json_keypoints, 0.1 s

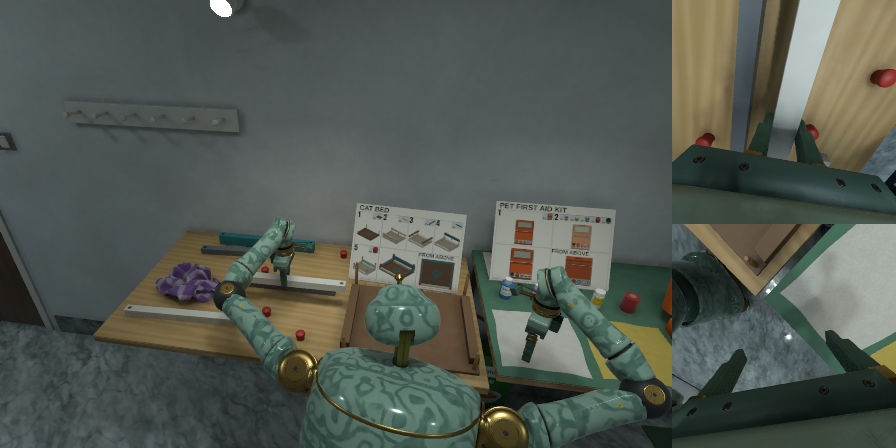R 455 -319 978, -1 -1 -100, 94 -34 0, 110. L 564 480 904, -1 0 -100, -98 -19 1, 29. Base. Camera -493 -81 1834, 81 29 -51, 33 -94 0
{"right": {"points": [455.7, -318.2, 1097.7, 393.8, -296.9, 977.9, 516.1, -340.9, 977.4]}, "left": {"points": [564.7, 480.3, 1024.0, 539.6, 475.5, 904.2, 588.1, 484.7, 903.8]}, "base": [0.0, 0.0, 0.000]}

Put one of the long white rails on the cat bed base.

{"right": {"points": [455.5, -318.6, 1097.6, 393.7, -297.1, 977.9, 516.0, -341.2, 977.4]}, "left": {"points": [552.9, 436.5, 1049.6, 532.5, 432.5, 929.8, 571.1, 439.8, 929.4]}}
